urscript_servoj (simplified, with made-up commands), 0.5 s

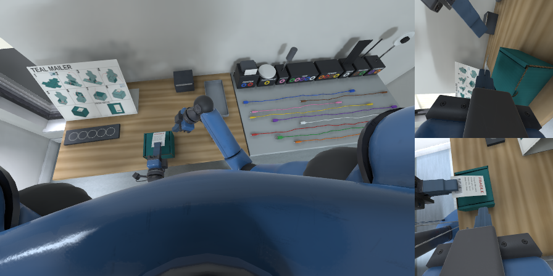R joints -29 6 110 32 -94 -51, 412 104 935, 1 61 -79, 100 -1 0, 0. L joints -26 -48 122 -95 -25 11, 345 191 923, 98 -1 -21, -21 0 -98, 0. Torso joints 697. Base. Camera 86 -7 1597, 37 -5 -93, -12 -99 0
right: servoj([-0.5049, 0.1095, 1.9202, 0.5634, -1.6473, -0.8965])
right: rq_move(255)
left: servoj([-0.4475, -0.8364, 2.1366, -1.6620, -0.4304, 0.1992])
left: rq_move(254)
set_torso([0.697])
set_base([0.000, 0.000, 0.0000])

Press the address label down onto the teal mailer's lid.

right: servoj([-0.6526, 0.1803, 1.7196, 0.5110, -1.4685, -0.8531])
left: servoj([-0.4573, -0.7969, 2.0059, -1.8448, -0.4567, 0.4042])
left: rq_move(255)
